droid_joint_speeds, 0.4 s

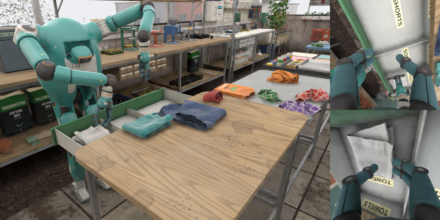R joints 73 23 -82 82 62 -95 -16, 424 -86 752, 2 -36 -93, -4 93 -36, 31, tips 0 -24 146, 12 24 147, -12 24 147. L joints 117 73 -120 116 -76 59 36, 408 261 942, 1 0 -100, 94 -33 0, 49, tips 0 34 146, 12 -33 147, -12 -32 147. Torso joints 482. Base. Camera 1474 -659 1317, -64 66 -39, 72 70 -1

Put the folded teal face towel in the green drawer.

[0.11, 0.10, 0.22, 0.23, 0.16, -0.04, -0.04, 0.70, 0.000, -0.008, 0.000, 0.000, 0.007, 0.000, 0.000, 0.007, 0.000, 0.00, 0.00, 0.00, 0.00, 0.00, 0.00, 0.00, 0.61, 0.000, 0.000, 0.000, 0.000, 0.000, 0.000, 0.000, 0.000, 0.000, 0.000, 0.000, 0.000, 0.000]
